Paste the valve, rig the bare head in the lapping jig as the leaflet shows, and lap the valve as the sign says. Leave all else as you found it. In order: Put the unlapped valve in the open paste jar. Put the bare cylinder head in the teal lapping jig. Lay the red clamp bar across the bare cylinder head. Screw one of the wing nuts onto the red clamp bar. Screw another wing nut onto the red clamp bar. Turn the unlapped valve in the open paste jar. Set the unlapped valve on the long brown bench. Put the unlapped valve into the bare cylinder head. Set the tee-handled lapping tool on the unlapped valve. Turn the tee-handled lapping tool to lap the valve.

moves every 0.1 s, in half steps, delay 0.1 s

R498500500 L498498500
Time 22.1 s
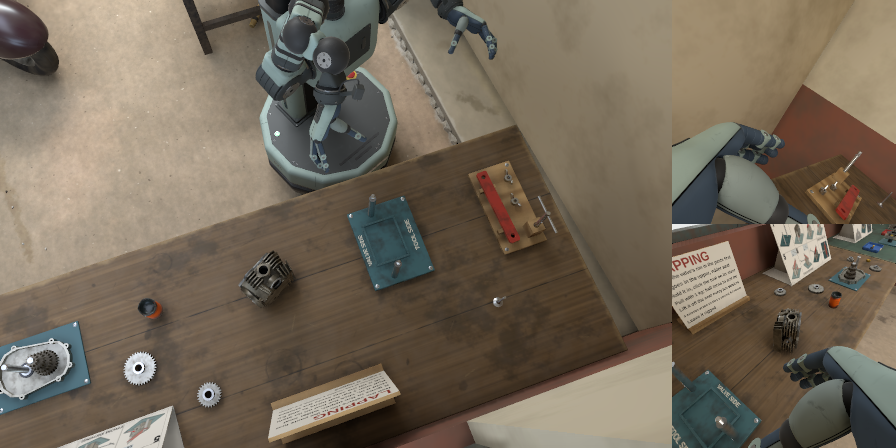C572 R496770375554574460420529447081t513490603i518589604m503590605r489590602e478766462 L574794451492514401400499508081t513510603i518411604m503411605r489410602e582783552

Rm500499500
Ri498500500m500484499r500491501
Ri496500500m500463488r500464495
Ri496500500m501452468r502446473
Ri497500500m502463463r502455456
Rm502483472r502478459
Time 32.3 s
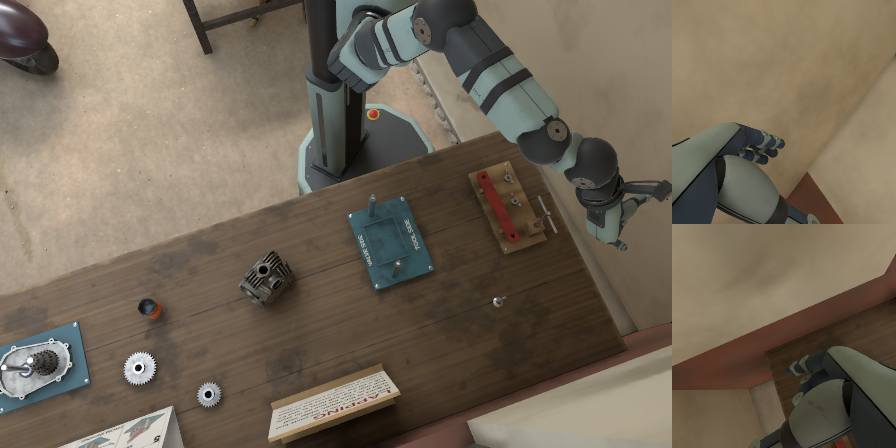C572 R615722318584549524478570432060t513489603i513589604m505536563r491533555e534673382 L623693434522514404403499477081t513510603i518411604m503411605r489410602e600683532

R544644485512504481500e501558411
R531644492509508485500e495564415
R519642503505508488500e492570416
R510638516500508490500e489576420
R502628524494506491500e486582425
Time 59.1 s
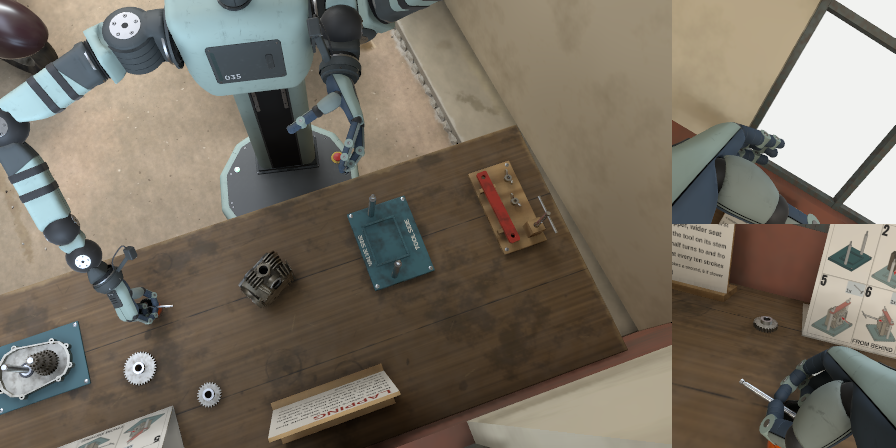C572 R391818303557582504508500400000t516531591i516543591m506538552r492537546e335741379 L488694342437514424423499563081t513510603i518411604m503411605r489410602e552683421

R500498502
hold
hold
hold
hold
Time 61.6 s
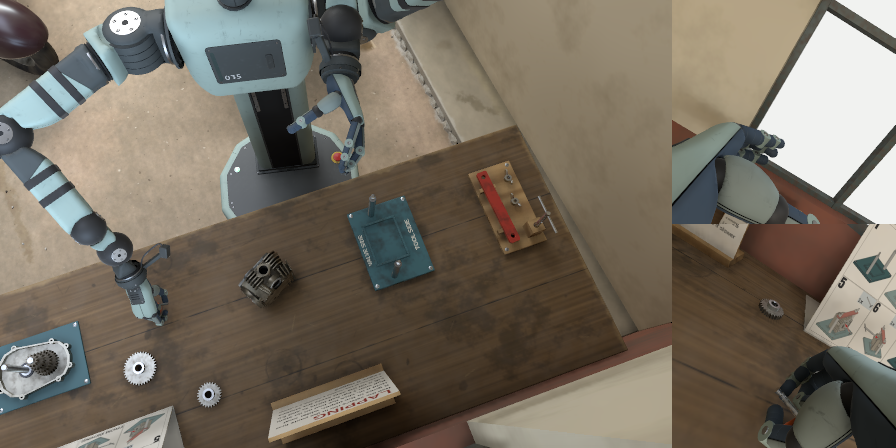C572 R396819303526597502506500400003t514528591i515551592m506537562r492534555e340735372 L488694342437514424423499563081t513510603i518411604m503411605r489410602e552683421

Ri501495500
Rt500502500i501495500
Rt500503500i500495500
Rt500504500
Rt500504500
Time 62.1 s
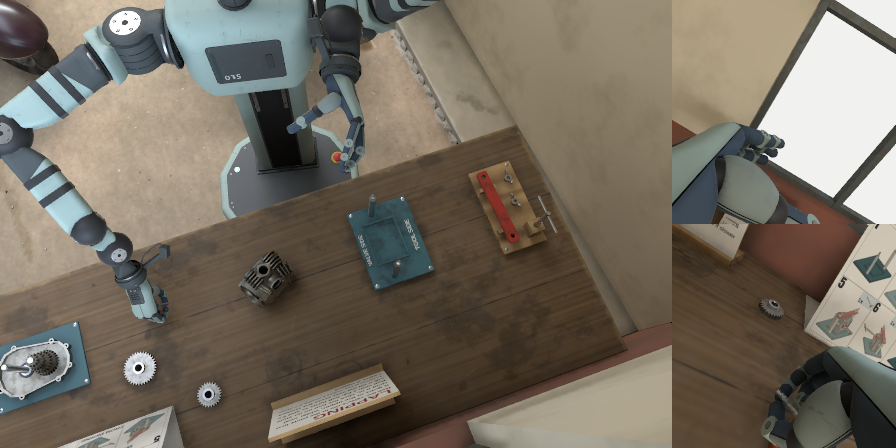C572 R395819303526597502506500400000t515531591i516544592m506537562r492534555e340735372 L488694342437514424423499563081t513510603i518411604m503411605r489410602e552683421

Rt500505500
Rt500501499i500498499
Rt501502498i501496498m500500499r500500499
Rm500500497r500500498
R500496502499500494500r500500497
R500490502500500484500m500500497
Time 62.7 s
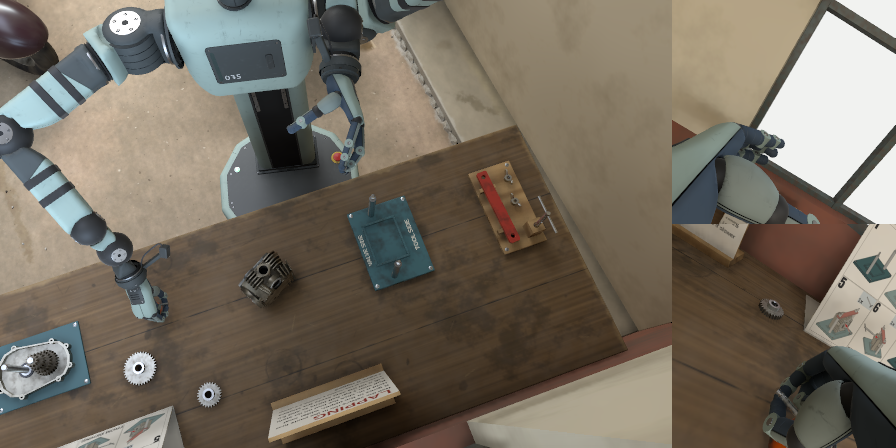C572 R396819303526596501506500400000t515533591i516542592m506537560r492534554e340735372 L488694342437514424423499563081t513510603i518411604m503411605r489410602e552683421

R499488502502500473500t500503499r500500498
R497486503503500468500m500500498r500501498
R495488503502500467500t500505497i500496497
R494488501502500465500i501495497m500500497r500500498
R492490502502502465500r500500498
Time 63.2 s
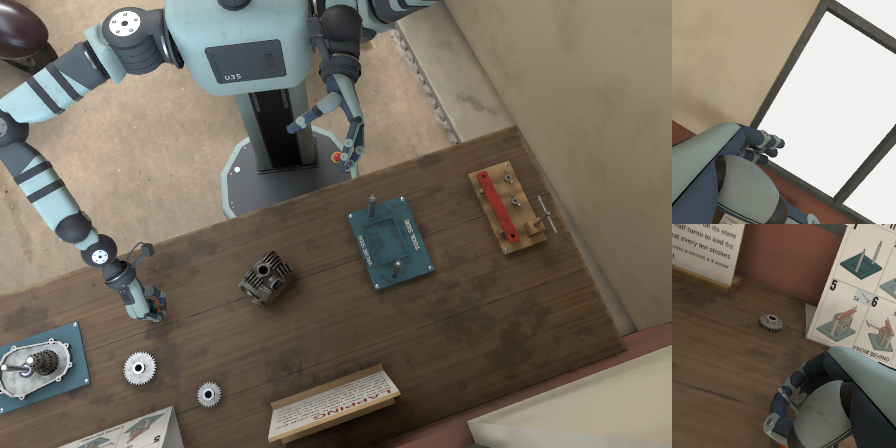C572 R396816304549587503506500400000t514533590i516542591m506537557r492535551e336738376 L488693342437514424423499563081t513510603i518411604m503411605r489410602e552683421

R492490502502502467500
R492492502502500467500m500500498r500501498
R492492500502500467500
R488494501502500467500m500501498r500501498
R486496501501500469500
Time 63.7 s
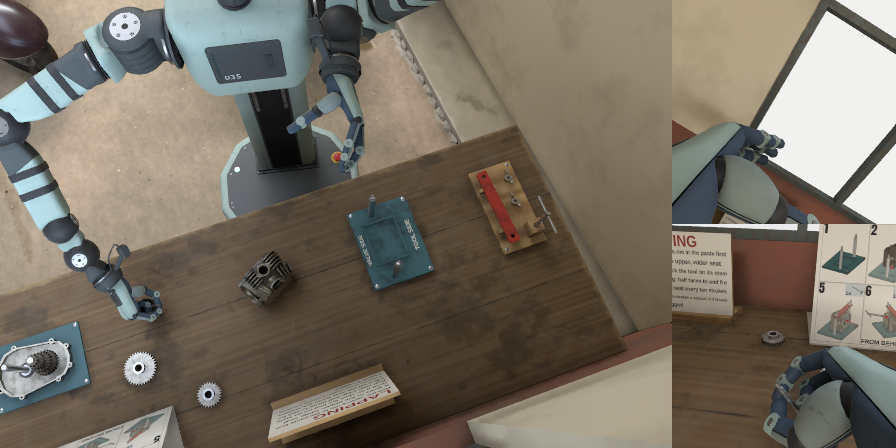C572 R394813303573568504506500400000t514534590i518541591m506537554r492535548e334742380 L488694342437514424423499563081t513510603i518411604m503411605r489410602e552683421

R484498502501500471500r500501499
R484498500502500473500
R482500500502500481500
R482500502
R482498502
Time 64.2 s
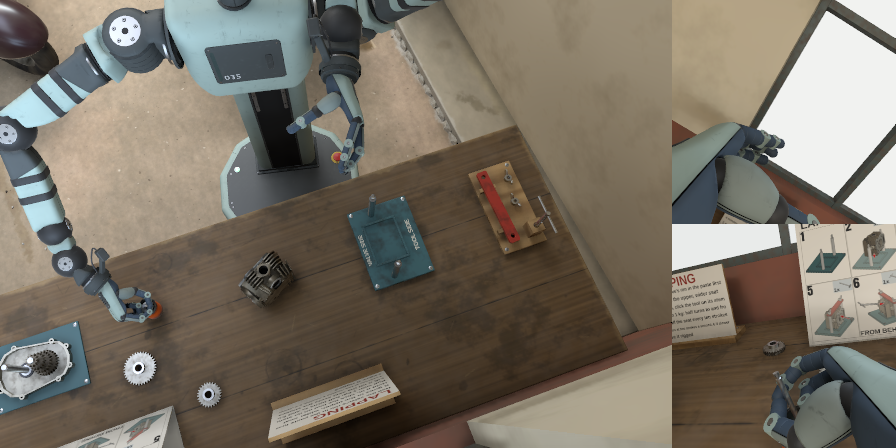C572 R390813303586550506506500400000t514534590i518541591m506538553r492536547e334748381 L488694342437514424423499563081t513510603i518411604m503411605r489410602e552683421

R480498503t501505498i499496497
R487498505
R497498513
R505498519
R507498521
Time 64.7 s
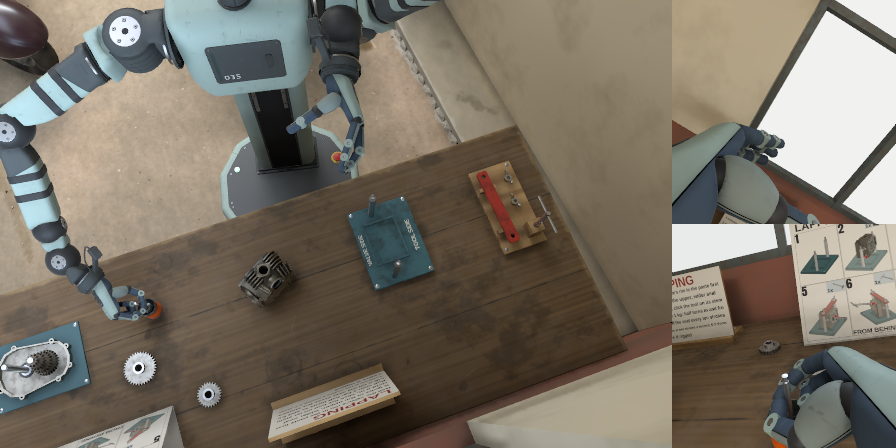C572 R387813305586550506506500400000t514534590i517542591m506538553r492536547e333747383 L488694342437514424423499563081t513510603i518411604m503411605r489410602e552683421

R509498520
R509498518
R510498516
R512498514
R511498512
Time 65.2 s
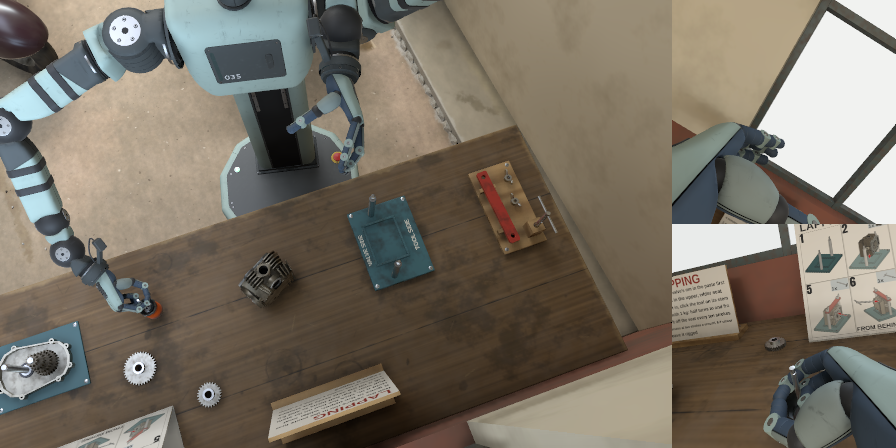C572 R389813309586550505506500400000t514534590i517542591m506538553r492536547e332747385 L488694342437514424423499563081t513510603i518411604m503411605r489410602e552683421

hold
Rt501502499i500498499
R500498502m500499502r500499502
Rm500499503r500499503
R504498501t500502499
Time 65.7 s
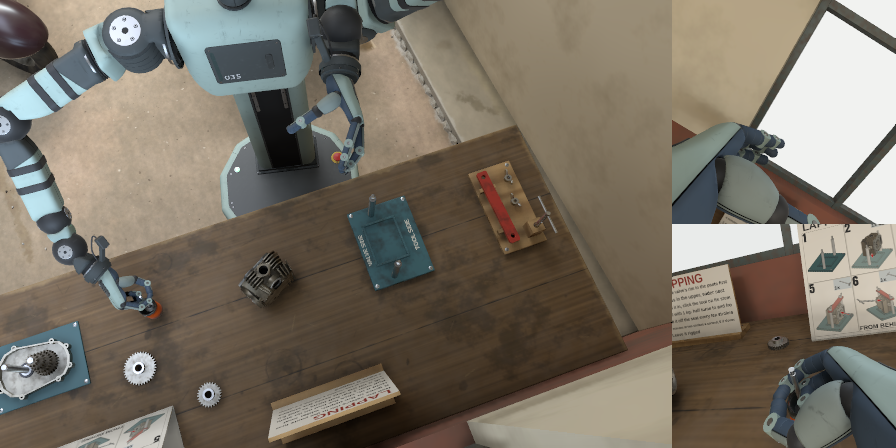C572 R389813310586550506506500400000t515533590i517542592m506537554r492536548e331746385 L488694342437514424423499563081t513510603i518411604m503411605r489410602e552683421

R510498498m500500502
R514498497i500499499
R516498496
R515498494r500499501
R512498489m500500501e506510492
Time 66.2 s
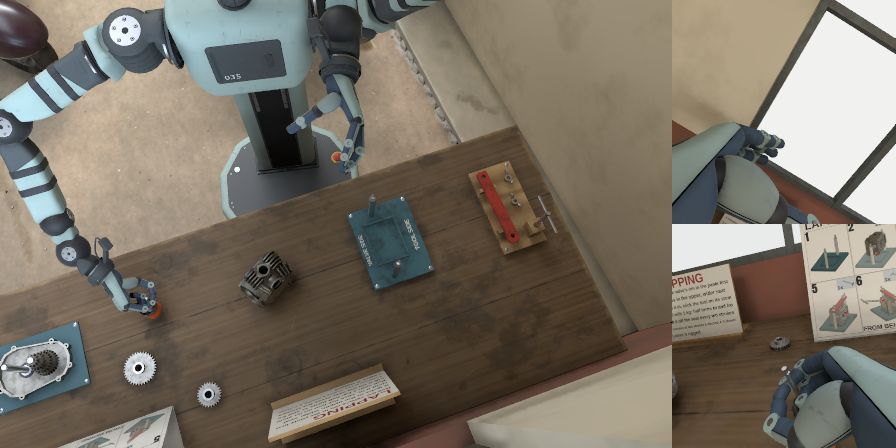C572 R392813308586550506506500400000t514533590i517543592m506537556r492535550e332747384 L488694342437514424423499563081t513510603i518411604m503411605r489410602e552683421

R509498485
R509498487
R511498485
R510498483
R508498484
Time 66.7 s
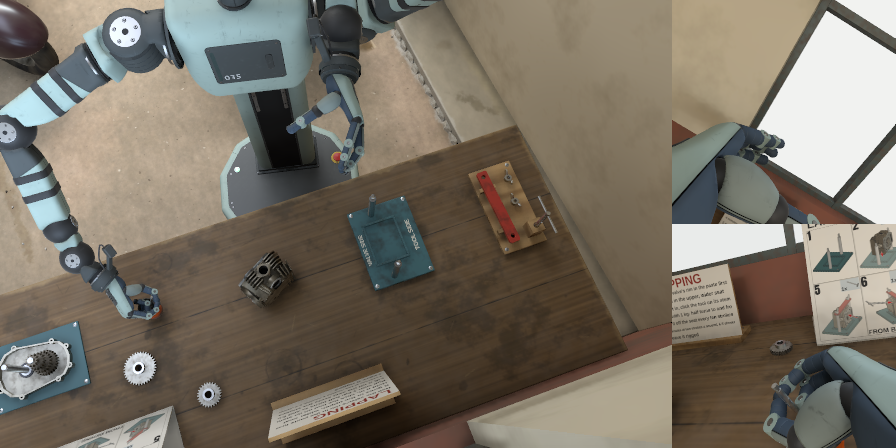C572 R394813304586550506506500400000t514533590i517543592m506537557r492534551e334748382 L488694342437514424423499563081t513510603i518411604m503411605r489410602e552683421

R508498484
R509498485
R509498485
R509498485
R507498486
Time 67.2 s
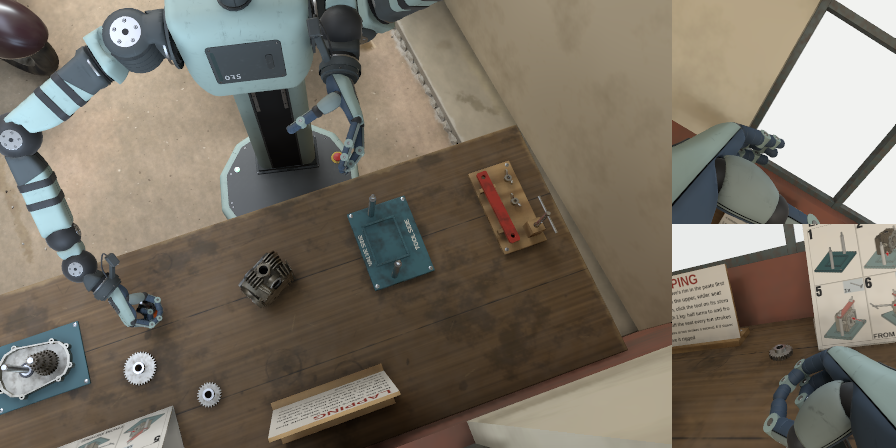C572 R396813300586550506506500400000t514533590i517543592m506537557r492534551e337749378 L488694342437514424423499563081t513510603i518411604m503411605r489410602e552683421

R504498484
R502498483
R492498483
R485498489
R481498498
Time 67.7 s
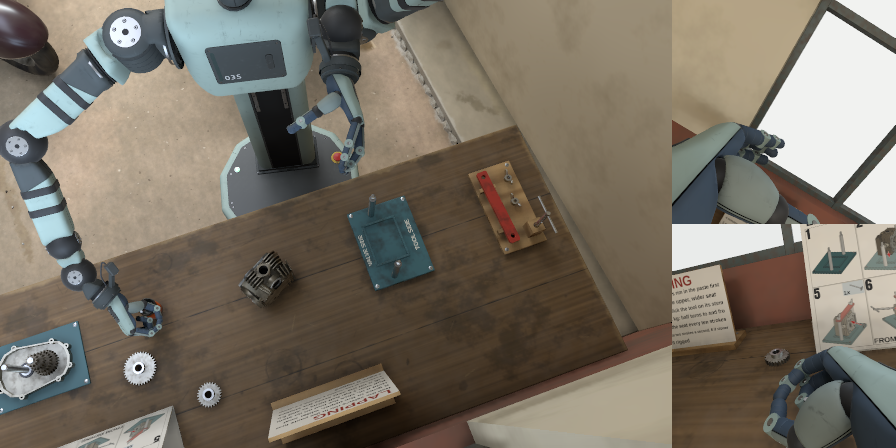C572 R396813295586550506506500400000t514533590i517543592m506537557r492534551e339750375 L488694342437514424423499563081t513510603i518411604m503411605r489410602e552683421

R483498504
R485500508
R487500507
R488498509
R488498511
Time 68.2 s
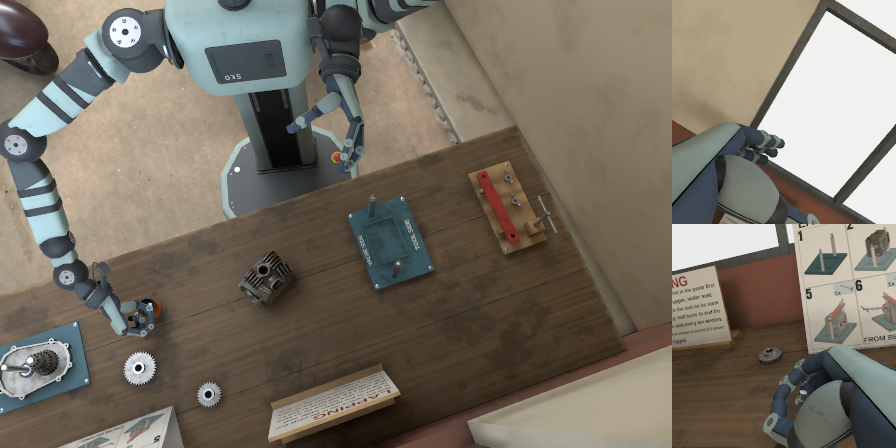C572 R391813296586550506506500400000t514533590i517543592m506537557r492534551e339750376 L488693342437514424423499563081t513510603i518411604m503411605r489410602e552683421

R489498515
R490498517
R490496519
R491496521
R489498521
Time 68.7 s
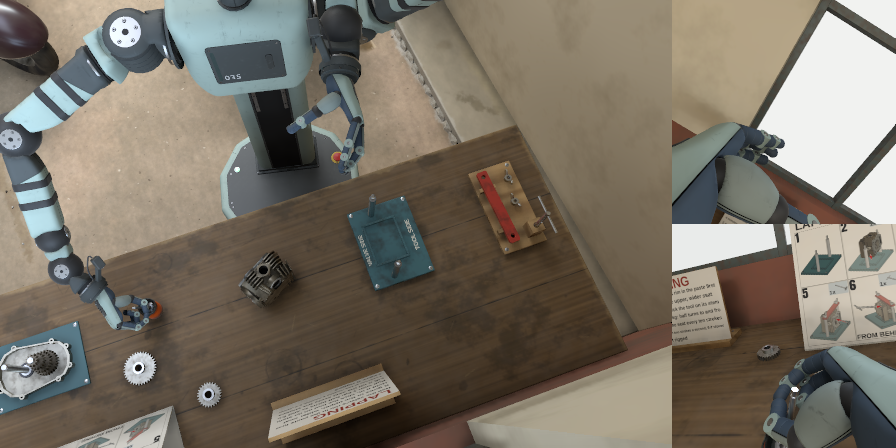C572 R388813299586550505506500400000t514533590i517543592m506537557r492534551e336749379 L488694342437514424423499563081t513510603i518411604m503411605r489410602e552683421

R491498523
R493498522
R501498522500500498500
R505498521
R505498521
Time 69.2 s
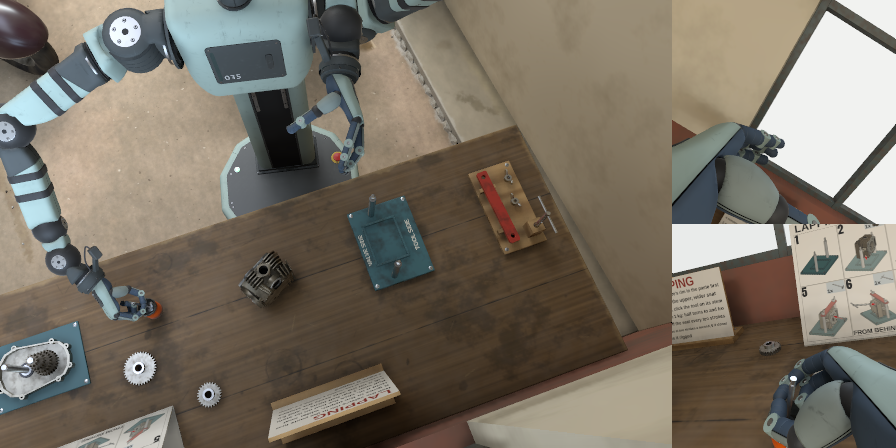C572 R387813304587550505506500400000t514533590i517543592m506537557r492534551e333748382 L488694342437514424423499563081t513510603i518411604m503411605r489410602e552683421

R507498519
R511498518
R512498516
R512498514
R515498509
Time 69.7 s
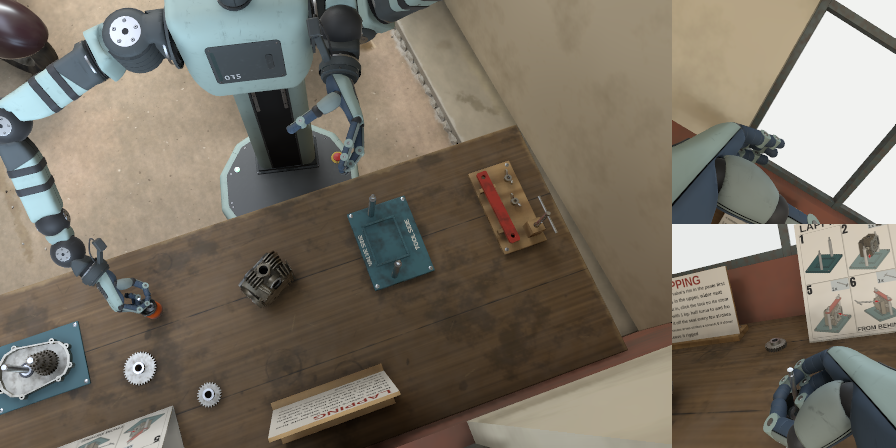C572 R389813309587550505506500400000t514533590i517543592m506537557r492534551e332747385 L488694342437514424423499563081t513510603i518411604m503411605r489410602e552683421

R519498502
R518498498
R512498499
hold
hold
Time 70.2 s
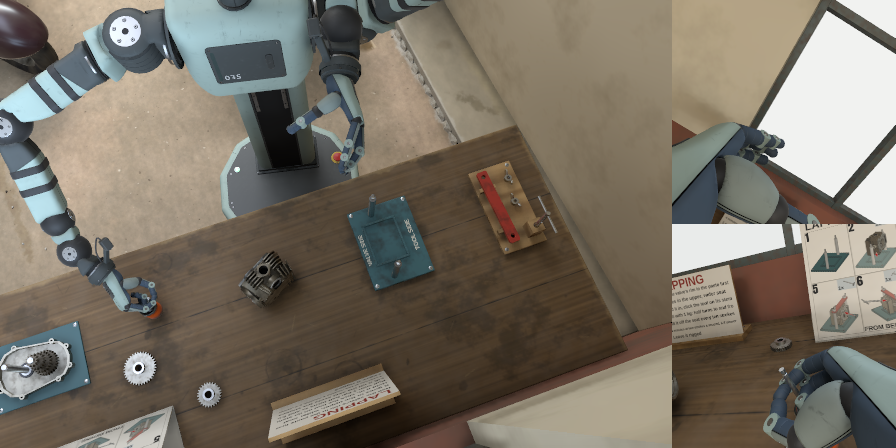C572 R392813309587550505506500400000t514533590i517543592m506537557r492534551e332747384 L488694342437514424423499563081t513510603i518411604m503411605r489410602e552683421

R500498502
R504500499499500502500
R512500497499500506500
R519500495499500511500
R521500495499500511500
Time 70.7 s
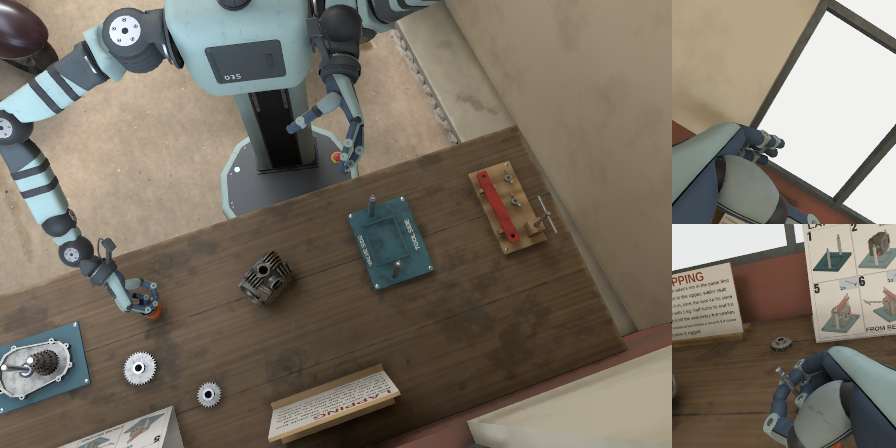C572 R393813308585552505506500400000t514533590i517543592m506537557r492534551e332747384 L488694342437514424423499563081t513510603i518411604m503411605r489410602e552683421

R522500497499500511500
R520502497500500510500
R517500496500500508500
R516502496500500508500
R511502493499500513500t501504498i500496497
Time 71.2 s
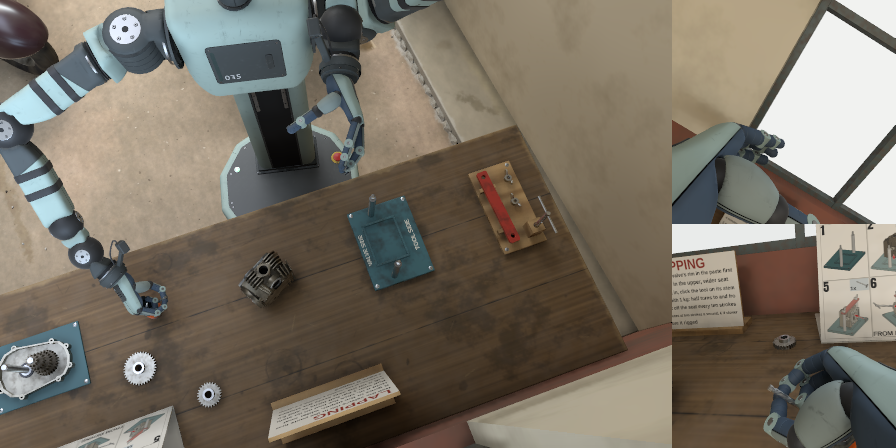C572 R398814306580559505506500400000t514534590i517542591m506537557r492534551e334745381 L488694342437514424423499563081t513510603i518411604m503411605r489410602e552683421

R506502492498500519500i500495497m500500498r500501498
R502502493498500525500t501505498
R501502496498500527500m500500498
R499502496499500529500m500500498r500501498e504490493
R497502497497500532500m500500498
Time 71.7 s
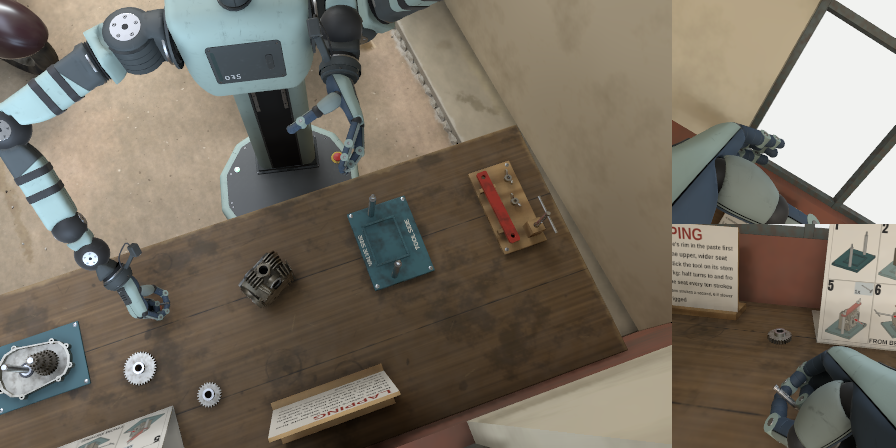C572 R398816304568574504506500400000t514534590i516542591m506537555r492535549e335742379 L488694342437514424423499563081t513510603i518411604m503411605r489410602e552683421

R496504499498500533500
R498504500498500533500m500501499
R499504502498500535500r500500499
R500504502498498535500
R499504502498498533500
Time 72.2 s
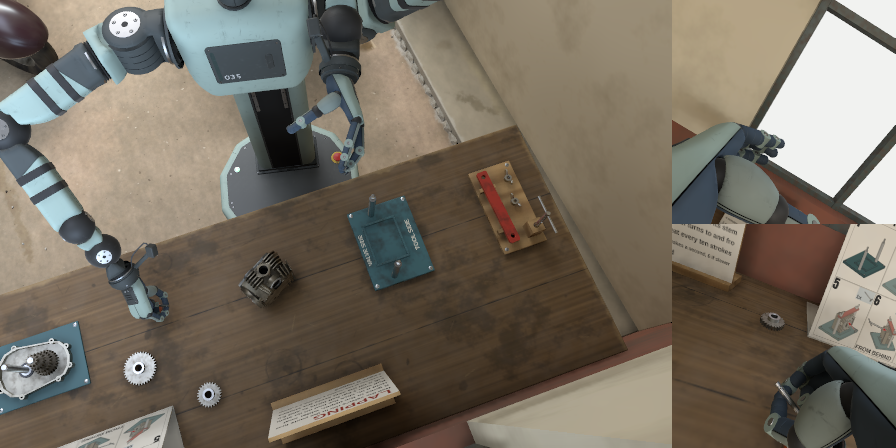C572 R397818304543590502506500400000t514534590i516542591m506538553r492536547e337739376 L488694342437514424423499563081t513510603i518411604m503411605r489410602e552683421

R499504502497500528500
R496504501497500521500
R496506501499500515500
R497504503500500510500
R499502502500500508500
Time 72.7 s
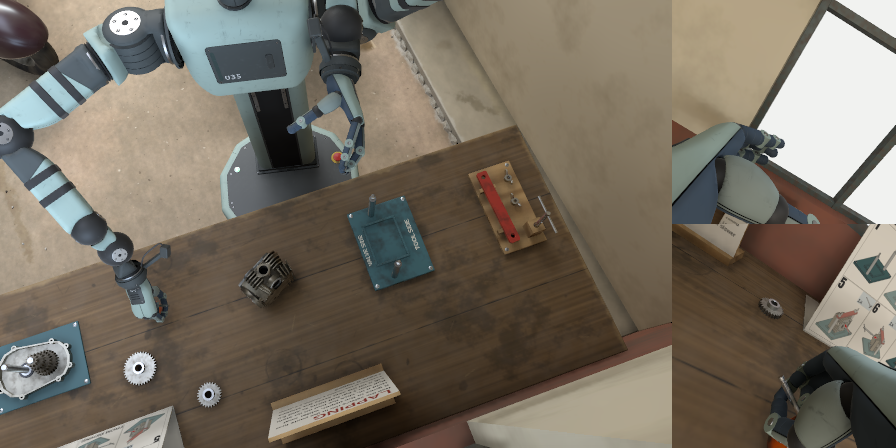C572 R395820303524597501506500400000t514534590i516542591m506538553r492536547e340736372 L488694342437514424423499563081t513510603i518411604m503411605r489410602e552683421

Rt501502499i501498499r500500501
R502498501500500500500m500499502r500499502
R502496501499500496500t501501499m500499503r500499503
hold
Ri500499499r500500502
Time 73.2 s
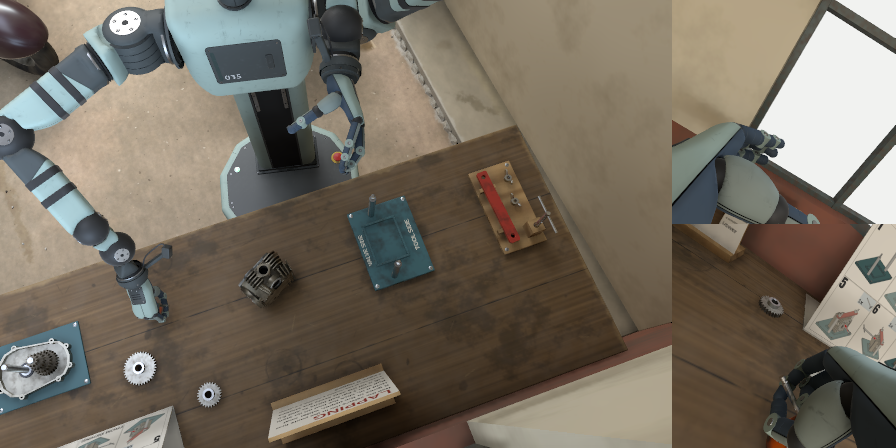C572 R395820303523597501506499400000t514533590i517542591m506537555r492535549e341736371 L488694342437514424423499563081t513510603i518411604m503411605r489410602e552683421

Rm500500501
Rr500500501
hold
hold
hold
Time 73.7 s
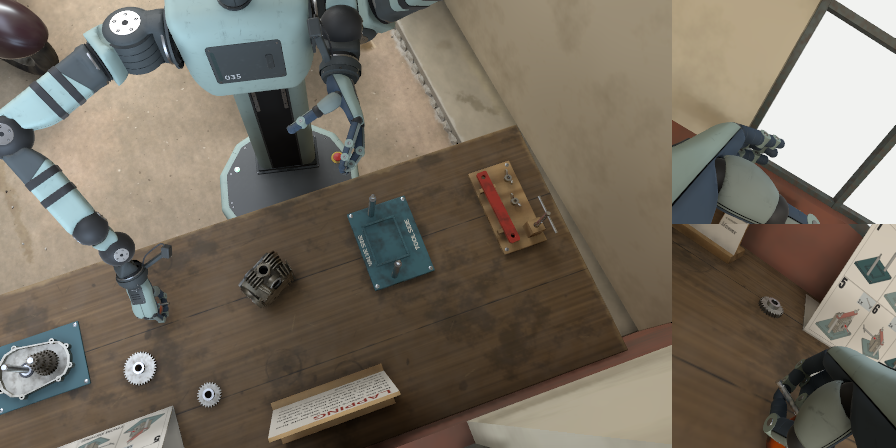C572 R395820303523597501506499400000t514533590i517542591m506537556r492535551e341736371 L488694342437514424423499563081t513510603i518411604m503411605r489410602e552683421

Ri500498499
hold
Rm500500501
Rt500499500i500502500m499500502r500499501
Rt500494500i499508500m499499504r500499504
Rt500492500i499511500m500500505r500499504
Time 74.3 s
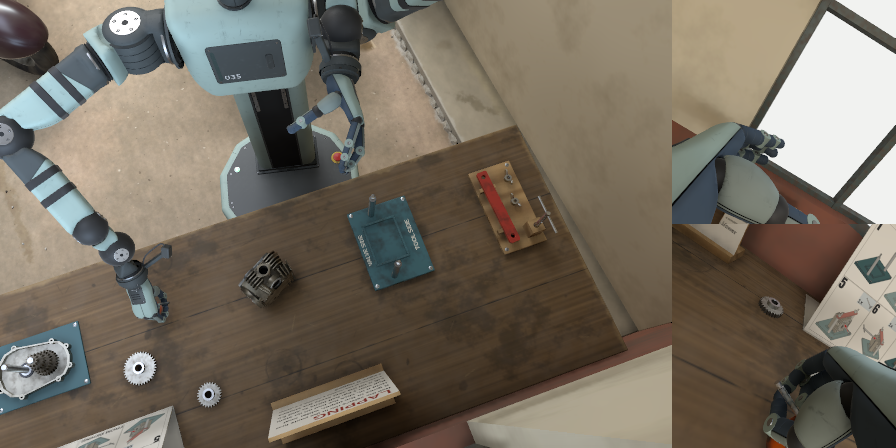C572 R395820303523597501506499400000t514533590i517543591m505537558r492535551e341736371 L488694342437514424423499563081t513510603i518411604m503411605r489410602e552683421

Ri498509500m500500504r500500504
Rr500500502
hold
hold
R500496502
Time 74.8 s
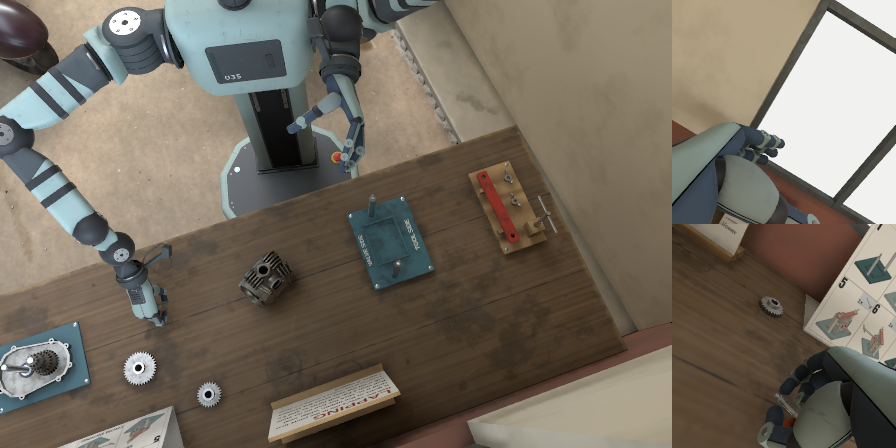C572 R395820303523597501506499400007t514525590i515554591m505537562r492534555e341736371 L488694342437514424423499563081t513510603i518411604m503411605r489410602e552683421

R499490502
R497484503
R492480502501500496500
R486482501500500492500
R478488501501500485500
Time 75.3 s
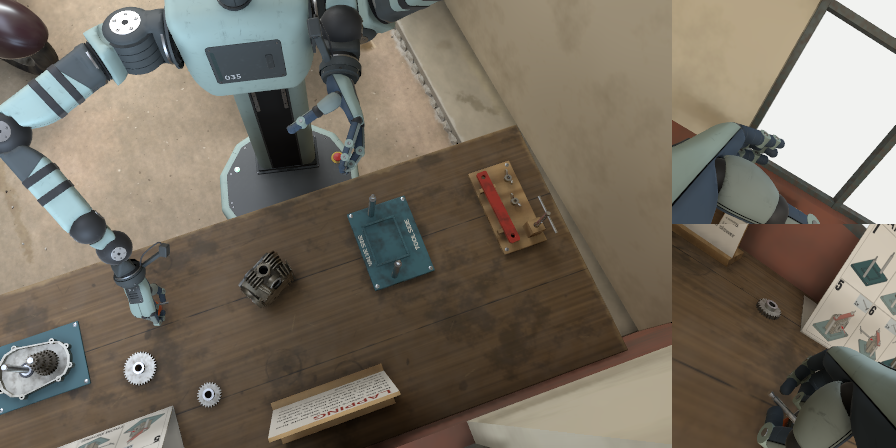C572 R394817303524597501507500400007t514525590i515554591m505537562r492534556e340735372 L488694342437514424423499563081t513510603i518411604m503411605r489410602e552683421

R476494502502500481500
R480498501502500483500
R486498501501500487500
hold
hold
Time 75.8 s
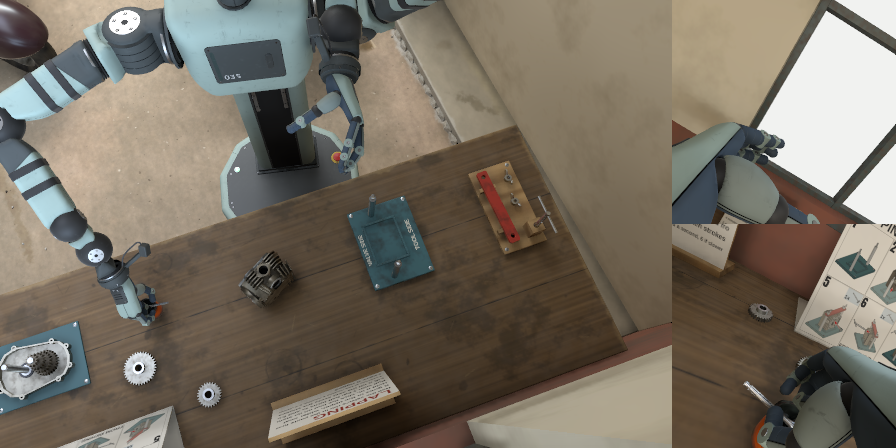C572 R390816303536593502507500400007t514525590i515554591m505537562r492534556e335736378 L488693342437514424423499563081t513510603i518411604m503411605r489410602e552683421

hold
R502498501500496498500
R500498500500492498500
R500500500500490500500
R502500500500490500500
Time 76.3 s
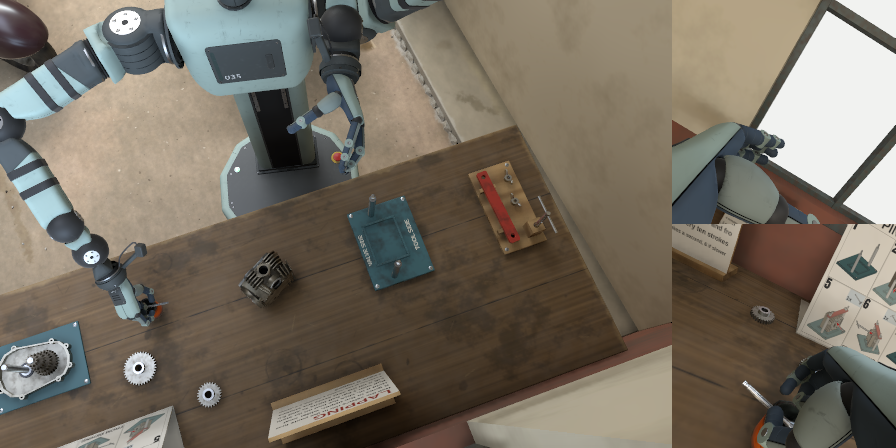C572 R389816303538593504510500401007t514525590i515554591m505537562r492534556e335736378 L488694342437514424423499563081t513510603i518411604m503411605r489410602e552683421

R502498500500492500500
R500498502
hold
hold
Rt500501500i500499500
R500502502t500502499i500498499
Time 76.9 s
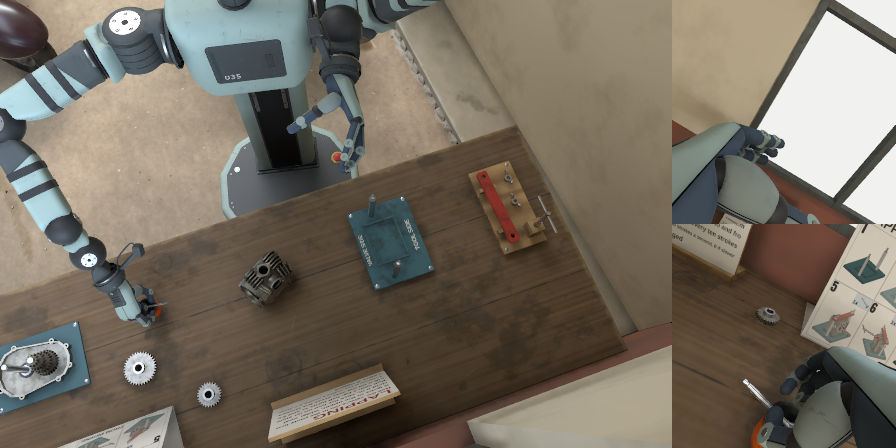C572 R389816303537593505515500401007t514525590i515554591m505537562r492534556e336736377 L488694342437514424423499563081t513510603i518411604m503411605r489410602e552683421

R502504501t500501500i500499500
R502506501t500501500i500499500
R500506502t501503499i501497499m500500498r500500498
R500506502t501504498i501496498m500500497
R500506502t500499501i500500501m500500501r500500501
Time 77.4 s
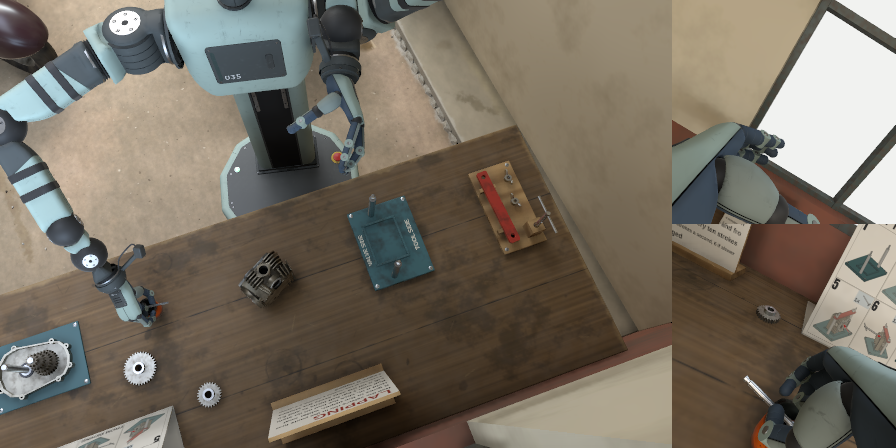C572 R389817303537593505514500401004t515528589i515551591m505537561r492534555e336736377 L488694342437514424423499563081t513510603i518411604m503411605r489410602e552683421

R500504502i499502501m500500502r500500501
R500504502m500500502
R500498502
hold
hold
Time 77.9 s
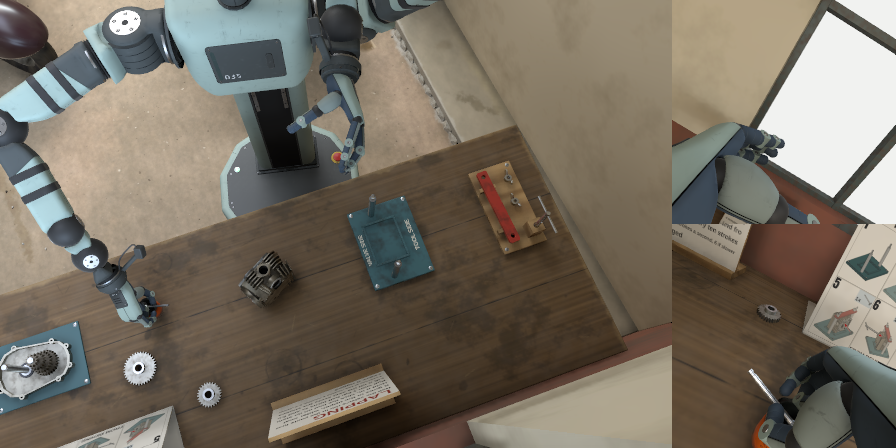C572 R390818303537593505515500401005t515527590i515552591m505537562r492534555e336737376 L488694342437514424423499563081t513510603i518411604m503411605r489410602e552683421

hold
R501500504
hold
Rt499502500i500498500
Rt500505500i501495500
hold
Ri501495500
Ri500499500
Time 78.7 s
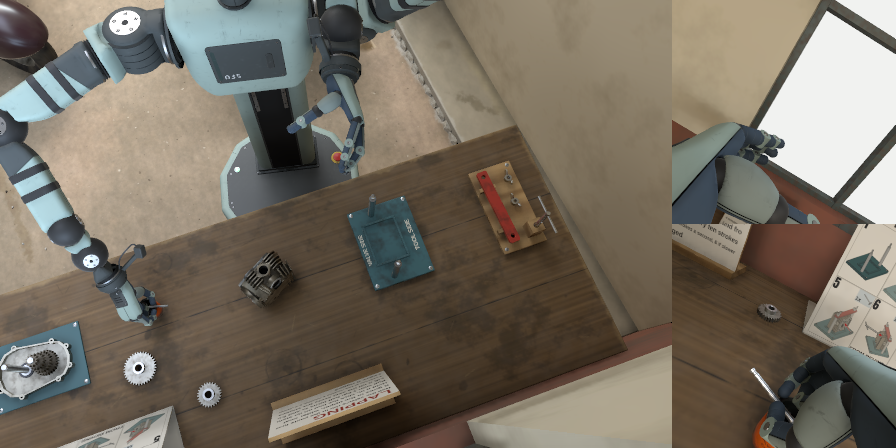C572 R390818303537593505514500401000t515530590i516549592m505537562r492534555e336737376 L488694342437514424423499563081t513510603i518411604m503411605r489410602e552683421

Rt499502501i499501500
Rt500498500i500499499
Rt500500499i501496498m500500499r500500499
Rt500502498i501494497m500500497r500500497
hold
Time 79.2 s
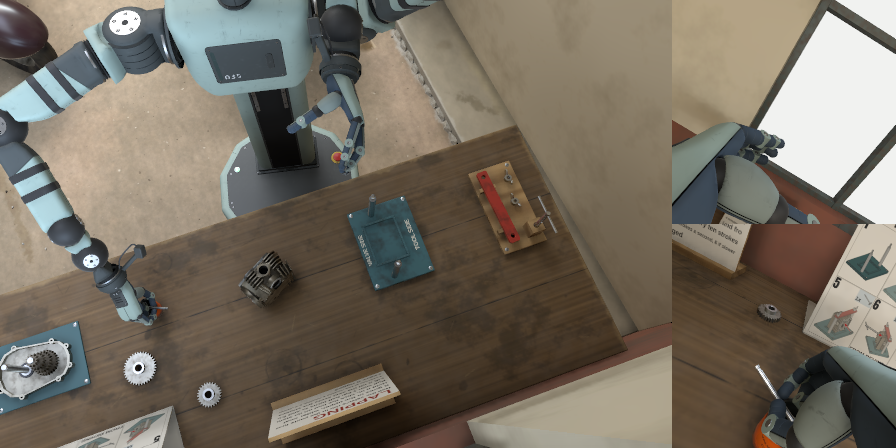C572 R390818303537593505514500401000t515531590i516547591m505537562r492534555e336737376 L488694342437514424423499563081t513510603i518411604m503411605r489410602e552683421

Ri500497499m500500497
Rt500501500i500499501m500500497r500500498
Ri500500501r500500498
R503494503m500500498r500501498
R505488503i500499500
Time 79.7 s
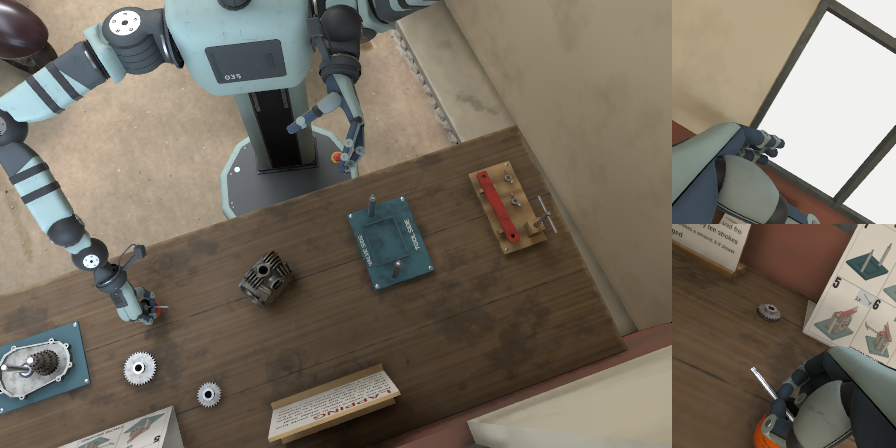C572 R390818303537593505514500401000t515532590i516545591m505537557r492534551e336737376 L488694342437514424423499563081t513510603i518411604m503411605r489410602e552683421

R506480501
R504474501i500498499
R502468501t500501500m500500501
R500462502t500502500i501498499
R500468502t500502499i501498499m500500499
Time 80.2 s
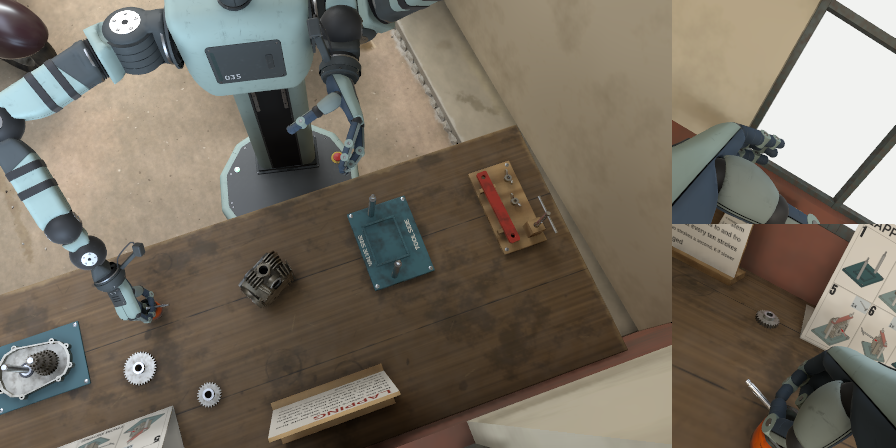C572 R390813303537593505514500401000t515532589i516544591m505537557r492535550e336735377 L488694342437514424423499563081t513510603i518411604m503411605r489410602e552683421

R500482502t500503499i501497499r500500499
Rt500503499i500497499m500500498r500501498
Rt500503499i500497499m500500498
Rt500501500i500499500
Rt500499500i500501500m500501500r500499500
Rt500496500i499505500m500500504r500499504
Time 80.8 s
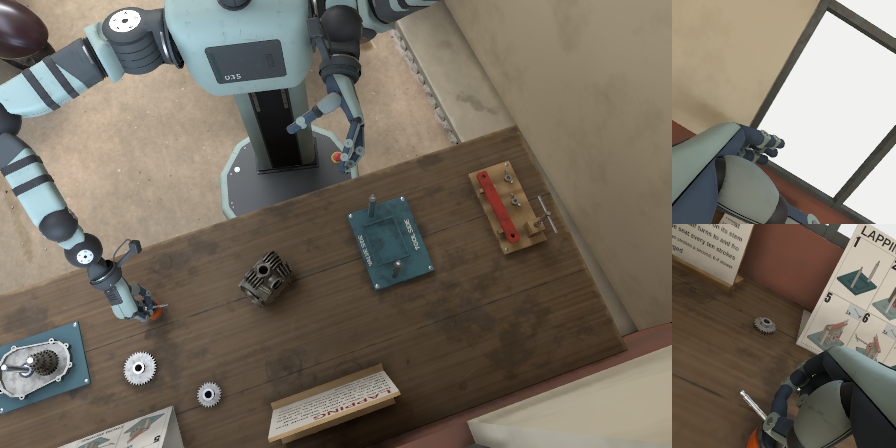C572 R390809303537593505515500401000t515534590i516543591m505537554r492536548e335733378 L488694342437514424423499563081t513510603i518411604m503411605r489410602e552683421

Rt500494501i499508501m500501506
Rt500494501i499508501m500500505r500499505
Rm500501503r500499504
Rm500499503
hold
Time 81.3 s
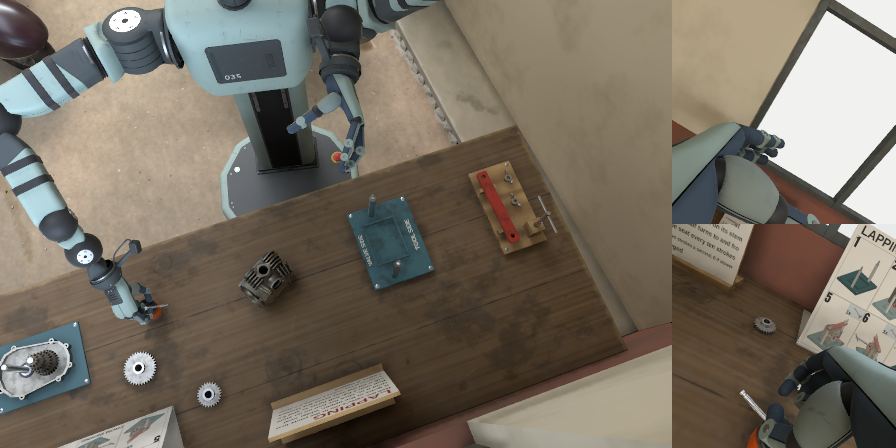C572 R390809303537593505515500401005t515527590i515552592m505537560r492534554e335733378 L488694342437514424423499563081t513510603i518411604m503411605r489410602e552683421

Rr500500501
R500504502
R500512502500502500500
R500520502500504500500
R500522502500506500500
R500522502
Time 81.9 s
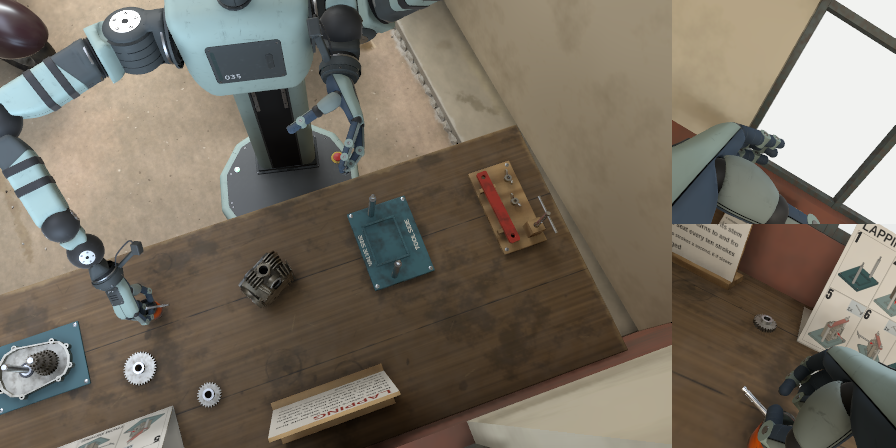C572 R390812303538593505513500401005t515527591i515552592m505536562r492534556e336734377 L488694342437514424423499563081t513510603i518411604m503411605r489410602e552683421

R500518500499504502500
R500512502
hold
hold
hold
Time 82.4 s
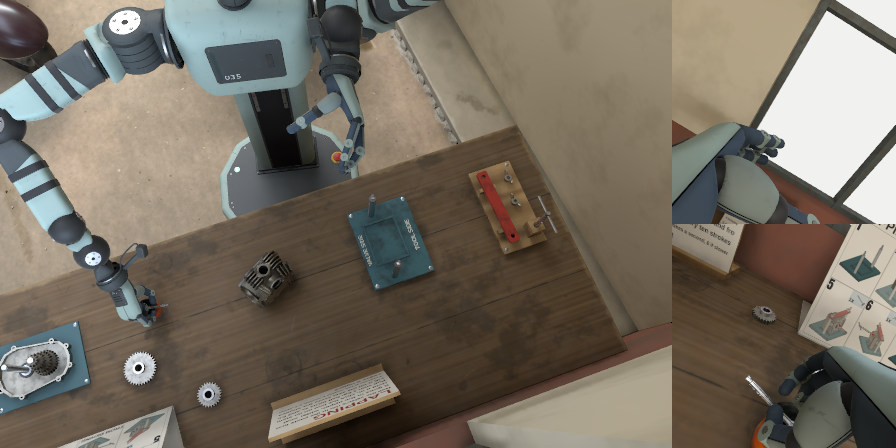C572 R390816303537593504510500401005t515527591i515552592m505536562r492534556e336735377 L488694342437514424423499563081t513510603i518411604m503411605r489410602e552683421

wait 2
R502500501
R502504501
R500508502
R500508502
R500504502
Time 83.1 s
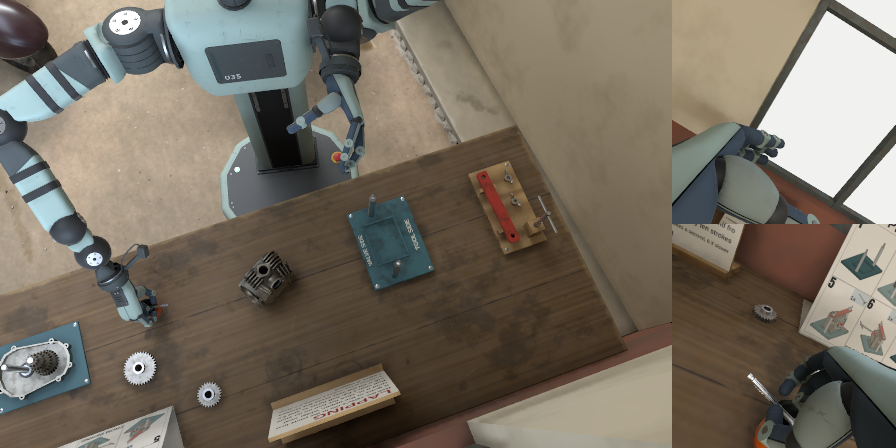C572 R390817303537593504510500401005t515527591i515552592m505536562r492534556e337736376 L488694342437514424423499563081t513510603i518411604m503411605r489410602e552683421

R500502502
R500502502
R500502502
R500502502
R500498502
